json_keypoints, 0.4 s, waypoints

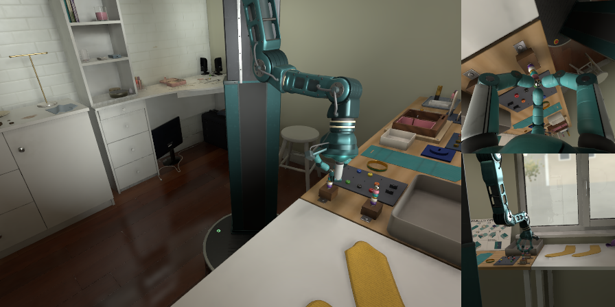R 331 221 83, -35 3 -94, -93 8 35, 16, tips 0 -16 137, 14 8 136, -14 8 136. Base. Camera 1019 -12 501, -89 -7 -45, -6 100 -5
{"arm": {"points": [372.9, 218.1, 195.6, 348.1, 219.9, 76.8, 314.6, 222.8, 89.3], "thumb": [0.0, -16.3, 136.5], "index": [14.1, 8.2, 136.4], "middle": [-13.9, 8.1, 136.0]}, "base": [0.0, 0.0, 0.000]}

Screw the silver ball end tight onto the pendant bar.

{"arm": {"points": [367.0, 240.5, 195.6, 343.9, 227.4, 77.7, 319.2, 213.4, 87.9], "thumb": [0.0, -12.3, 136.5], "index": [11.1, 6.7, 136.4], "middle": [-11.0, 6.6, 136.0]}, "base": [0.1, 0.0, 0.000]}
